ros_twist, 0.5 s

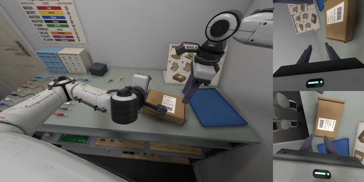R 483 -82 210, 0 0 -100, 100 -2 0, 50. L 484 94 217, 88 -1 -47, -47 -1 -88, 60. Base. Head 20 45. Camera 147 28 519, 67 24 -71, 34 -94 0

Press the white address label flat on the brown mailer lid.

right_twist: {linear: {x: 0.000, y: 0.000, z: 0.000}, angular: {x: 0.00, y: 0.00, z: 0.00}}
right_gripper: {position: 0.050}
left_twist: {linear: {x: 0.007, y: 0.013, z: 0.017}, angular: {x: 0.00, y: 0.05, z: 0.00}}
left_gripper: {position: 0.060}
cmd_vel: {linear: {x: 0.000, y: 0.000}, angular: {z: 0.000}}
head: {pan: 0.00, tilt: 0.00}
